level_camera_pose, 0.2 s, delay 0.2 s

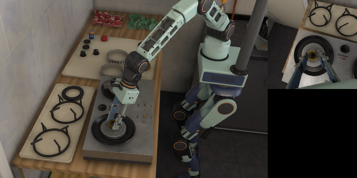R -41 848 842, -29 95 -15, -46 0 89, 41. Base. Camera 1785, 3 62 78, 100 -5 0
R490712460471595485454500589041 B500500500

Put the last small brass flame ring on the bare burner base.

R490714460471595485454500589034
